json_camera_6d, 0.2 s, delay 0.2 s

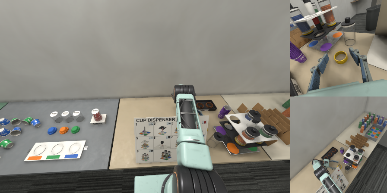R 427 197 832, 63 76 -17, -72 49 -50, 80. Base. Camera 774, 0 -72 -69
{"arm": {"position": [0.427, 0.197, 0.832], "rotation": [0.294, -0.434, -0.852, -0.718, 0.488, -0.496], "gripper": 0.080}, "base": [0.000, 0.000, 0.000]}

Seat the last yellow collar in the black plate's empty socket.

{"arm": {"position": [0.428, 0.204, 0.833], "rotation": [0.281, -0.425, -0.860, -0.746, 0.468, -0.475], "gripper": 0.080}, "base": [0.000, 0.000, 0.000]}
